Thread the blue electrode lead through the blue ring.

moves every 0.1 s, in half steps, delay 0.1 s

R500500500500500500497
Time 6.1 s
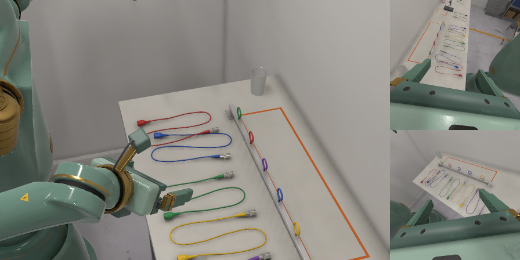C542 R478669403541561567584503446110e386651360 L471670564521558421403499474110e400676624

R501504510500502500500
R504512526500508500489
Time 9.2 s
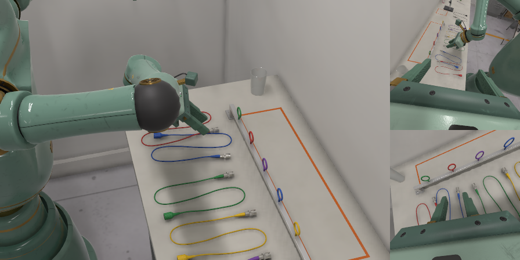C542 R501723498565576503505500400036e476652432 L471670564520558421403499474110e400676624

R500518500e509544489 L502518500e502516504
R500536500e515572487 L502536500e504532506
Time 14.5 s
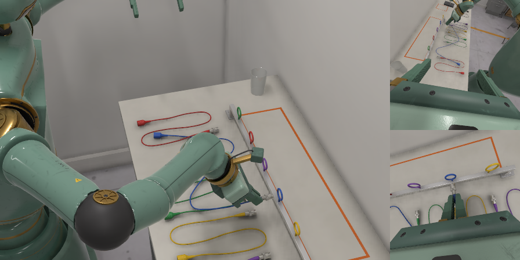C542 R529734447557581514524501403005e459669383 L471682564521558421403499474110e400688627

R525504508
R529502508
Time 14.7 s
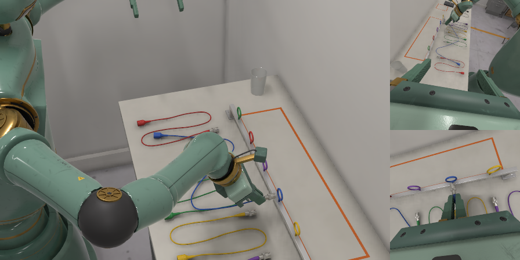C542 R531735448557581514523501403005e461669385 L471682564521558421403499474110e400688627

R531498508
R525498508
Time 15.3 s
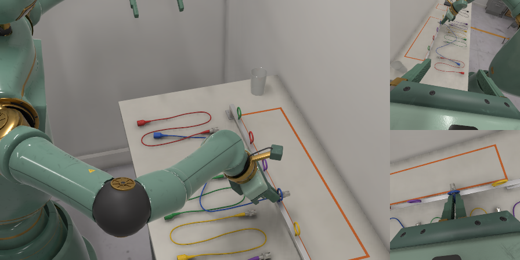C542 R538735450557581514523500403005e464668389 L471682564521558421403499474110e400688627

hold
hold
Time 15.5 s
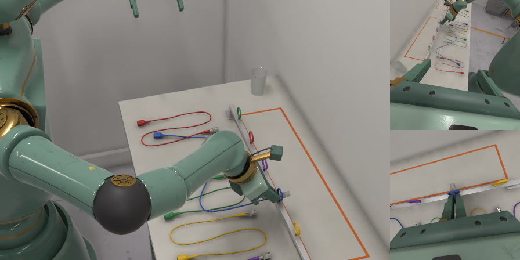C542 R538736450557581514523500403005e465668389 L471682564521558421403499474110e400689627

R498502498
hold
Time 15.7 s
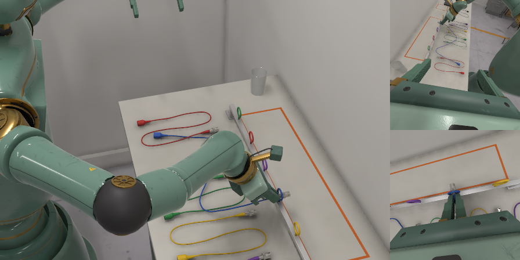C542 R538736450557581514523501403005e464668389 L471682564521558421403499474110e400688627

hold
R498502498500502500525
hold
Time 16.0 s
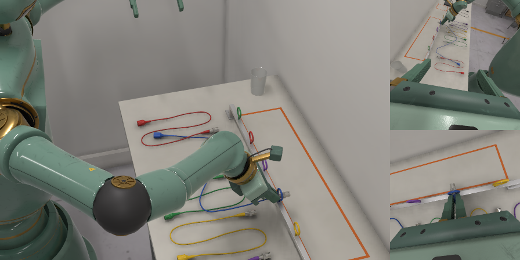C542 R538736450558581514523501403005e464668389 L471682564521558421403499474110e400688627

hold
R498502500498500502500
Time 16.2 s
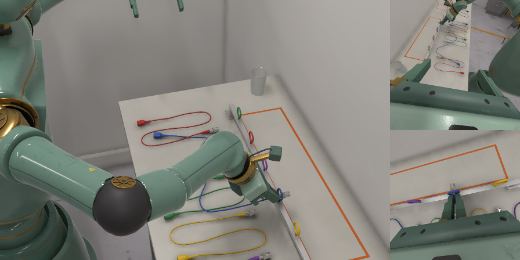C542 R538736450558580514522501403005e464669389 L471682564521558421403499474110e400688627

hold
R500498500
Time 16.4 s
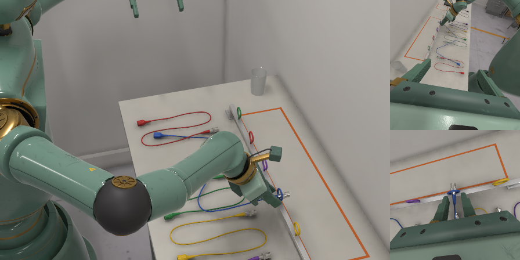C542 R538736449557581513522500403030e465668389 L471682564521558421403499474110e400688627

R500498500500500500524
R500498500
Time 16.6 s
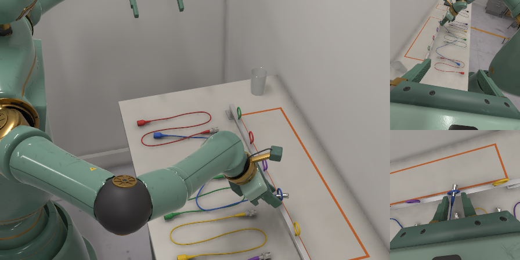C542 R538736449557581513522500403054e465668389 L471682564521558421403499474110e400688627

R502500500500500504500
R508500501497500512500
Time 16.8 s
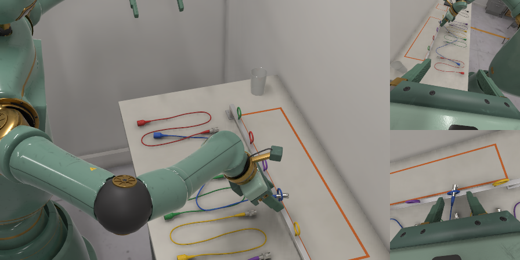C542 R539736449556582513522500403054e465668390 L471682564521558421403499474110e400688627

R514500503494500520500
R518500503492500527500
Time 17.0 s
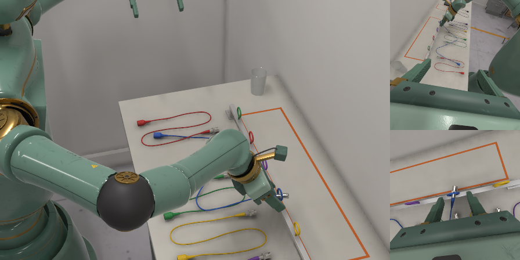C542 R540737450550586511522500403054e467667393 L471682564521558421403499474110e400688627

R520500504492500531500
R520498504492500531500
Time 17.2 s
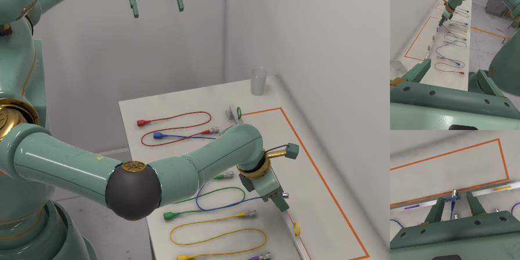C542 R542737450540591509523500403054e470666398 L471682564521558421403499474110e400688627

R518498505494500530500
R514498505494502524500
